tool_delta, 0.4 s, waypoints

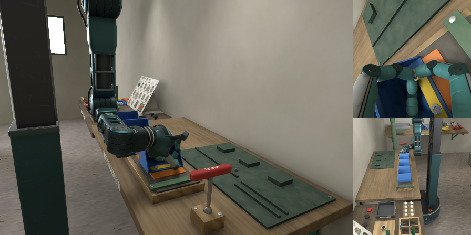R 9 333 697, 47 73 50, -50 68 -54, 7, tips 0 -6 135, 13 7 136, -13 7 136. Base. Camera 1242, 1 26 97, 100 -4 0

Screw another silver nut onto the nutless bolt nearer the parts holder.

R500504503500500500493t500501499i497498498m504498498 B500500500
